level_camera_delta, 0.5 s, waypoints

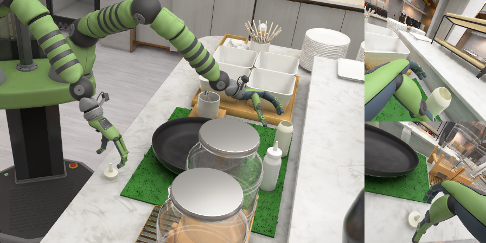R -177 933 1201, 0 100 0, 79 0 -61, 88, tips 15 -10 143, 23 92 144, 6 92 144. L 408 870 1424, 63 60 -49, -62 0 -79, 108, tips 15 21 143, 23 -102 144, 6 -102 144. Camera 1013, 4 54 84, 100 -7 0

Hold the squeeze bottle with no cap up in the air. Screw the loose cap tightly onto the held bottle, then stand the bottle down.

R500529499500500500491t500504501i500496500m500495500 L516525483500500500488t500494500i500506500m500505500
